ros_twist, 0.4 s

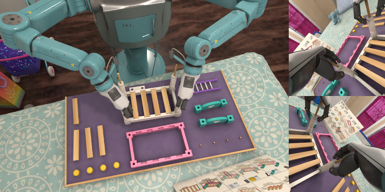R 601 -119 166, -1 -1 -100, 86 50 -1, 31, tips 15 24 124, 24 70 126, 6 69 125. L 607 117 167, -1 0 -100, -93 37 1, 31, tips 15 -24 124, 24 -70 126, 6 -70 125. Base. Camera 916 -65 876, -45 5 -89, 18 98 -3

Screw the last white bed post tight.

right_twist: {linear: {x: 0.004, y: 0.000, z: 0.002}, angular: {x: 0.01, y: -0.01, z: 1.52}}
right_gripper: {position: 0.030}
right_thumb: {thumb_x: 0.000, thumb_y: 0.000, thumb_z: 0.000}
right_index: {index_x: 0.000, index_y: 0.000, index_z: 0.000}
right_middle: {middle_x: 0.000, middle_y: 0.000, middle_z: 0.000}
left_twist: {linear: {x: 0.001, y: -0.004, z: -0.001}, angular: {x: -0.01, y: -0.01, z: 1.53}}
left_gripper: {position: 0.031}
left_thumb: {thumb_x: 0.000, thumb_y: 0.000, thumb_z: 0.000}
left_index: {index_x: 0.000, index_y: 0.000, index_z: 0.000}
left_middle: {middle_x: 0.000, middle_y: 0.000, middle_z: 0.000}
cmd_vel: {linear: {x: 0.000, y: 0.000}, angular: {z: 0.000}}
